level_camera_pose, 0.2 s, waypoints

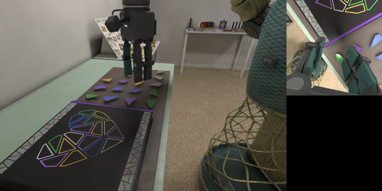R -16 153 403, 0 100 -1, -52 1 85, 46. Camera 1110, 0 50 87, 100 0 0
R496538351500600499448501585046

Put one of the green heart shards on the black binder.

R500548360500600499428501569046
